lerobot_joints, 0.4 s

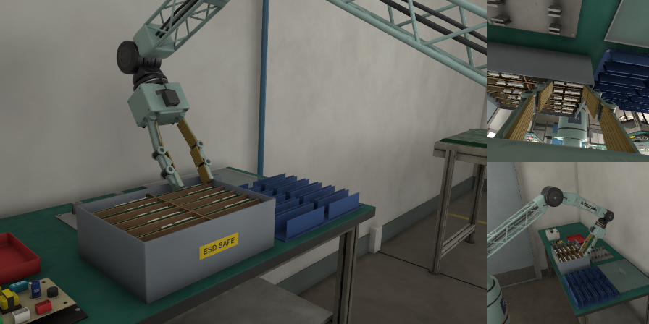R joints -8 58 65 5 94 6, 809 142 875, -60 -1 -80, 2 -100 0, 79. Torso joints 24. Base. Camera 23 759 1160, 68 -69 -24, -71 -71 2
{"j1.pos": -8.4, "j2.pos": 57.7, "j3.pos": 65.1, "j4.pos": 4.5, "j5.pos": 93.8, "j6.pos": 6.1, "grip.pos": 45, "t1.pos": 24.4, "forward.pos": 0.0, "left.pos": 0.0, "turn_left.pos": 0.0}

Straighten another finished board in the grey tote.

{"j1.pos": -8.2, "j2.pos": 62.0, "j3.pos": 58.2, "j4.pos": 4.9, "j5.pos": 102.7, "j6.pos": 6.4, "grip.pos": 45, "t1.pos": 24.4, "forward.pos": -0.2, "left.pos": 0.0, "turn_left.pos": 0.0}
